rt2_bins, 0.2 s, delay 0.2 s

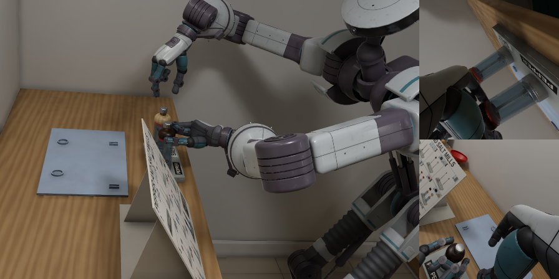R 652 -238 257, 1 0 -100, 92 40 0, 31, tips 21 23 153, 22 93 154, 9 54 93. L 655 -179 135, 100 0 0, 0 100 1, 36, tips 22 -20 153, 22 -96 155, 8 -56 80. Base. Camera 1065 1231 809, -33 -85 -42, -94 30 13

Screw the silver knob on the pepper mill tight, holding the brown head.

0 128 128 128 128 128 128 189 128 128 128 128 128 128 128 128 128 103 128 133 128 128 128 146 128 127 128 128 129 128 128 129 131 128 128 128
